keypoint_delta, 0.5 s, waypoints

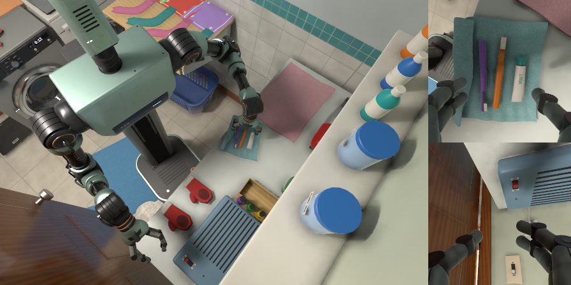R -208 939 -43, 49 64 -59, 76 0 64, 45, tips 0 -32 145, 12 31 146, -12 30 146. L 154 1095 495, 0 100 0, 95 0 -30, 88, tips 0 53 146, 12 -52 147, -12 -52 147. Base. Camera 2033, 0 93 37, 100 0 0

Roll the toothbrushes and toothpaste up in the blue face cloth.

R500500500497500497504500503t500500500i500500500m500501500 L491500505521500493480500506t500509500i500491500m500492500 B500500500
